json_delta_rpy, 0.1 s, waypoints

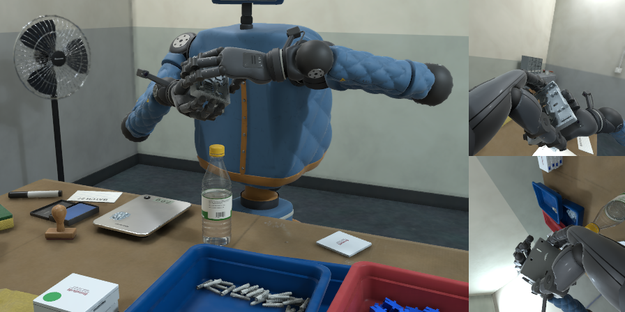R 490 239 354, 5 78 62, 46 54 -70, 81, tips 16 3 123, 28 100 124, 6 100 125, -17 101 122. L 483 248 359, -1 -84 -54, -88 26 -39, 96, tips 17 13 122, 29 -106 123, 6 -107 124, -18 -107 121. Camera 1238 995 500, -71 -64 -28, -67 74 1

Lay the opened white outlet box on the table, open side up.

{"right": {"position": {"x": 0.5, "y": 0.6, "z": 0.1}, "rotation": {"roll": -0.1, "pitch": -0.5, "yaw": 0.1}, "grip": 0.68, "thumb": {"thumb_x": 4.6, "thumb_y": 44.7, "thumb_z": -8.0}, "index": {"index_x": -1.8, "index_y": -25.5, "index_z": 2.3}, "middle": {"middle_x": 0.0, "middle_y": -16.4, "middle_z": -0.5}, "ring": {"ring_x": 0.0, "ring_y": -4.2, "ring_z": 0.9}}, "left": {"position": {"x": 0.3, "y": 0.2, "z": 0.7}, "thumb": {"thumb_x": 0.0, "thumb_y": -5.0, "thumb_z": 1.0}, "index": {"index_x": -0.3, "index_y": 4.0, "index_z": 0.5}, "middle": {"middle_x": 0.0, "middle_y": 2.5, "middle_z": 0.0}, "ring": {"ring_x": -0.1, "ring_y": 1.9, "ring_z": 0.0}}}
